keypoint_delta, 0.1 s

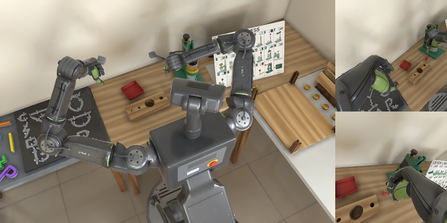R -34 1083 974, -27 96 8, 26 0 97, 0, tips 14 40 123, 25 58 126, 6 49 122, -10 43 56, -22 42 51. L -295 898 774, 25 97 5, 15 1 -99, 35, tips 16 -21 125, 21 -72 125, 5 -72 125, -13 -72 122, -27 -75 109. Base. Camera 1309, -2 83 56, 100 3 0

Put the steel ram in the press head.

R535472522501500509506500507t505518493i496483493m500497498r500500500l500500500 L500500500501500496500500504t500500500i500499500m500500500r500500500l500500500 B500500500
